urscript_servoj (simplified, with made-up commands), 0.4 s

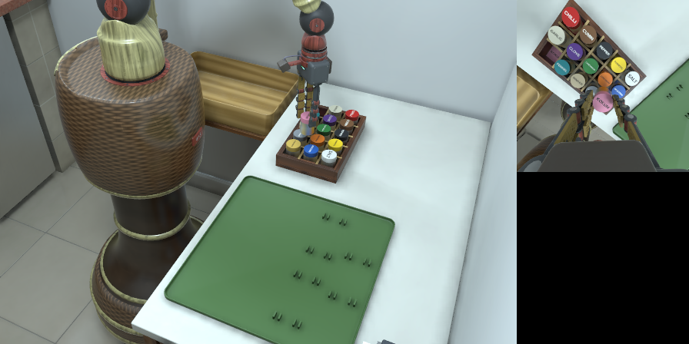R joints -15 11 40 102 -2 26 -24, 487 116 888, 1 -2 -100, 66 -75 2, 39. Torso joints 262. Camera 763 -1010 1702, -26 70 -66, 94 35 0
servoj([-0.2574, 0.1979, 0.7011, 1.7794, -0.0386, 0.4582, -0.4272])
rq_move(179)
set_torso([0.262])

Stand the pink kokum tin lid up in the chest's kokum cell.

servoj([-0.4509, 0.2511, 0.6795, 1.7105, -0.0070, 0.4930, -0.2628])
rq_move(186)
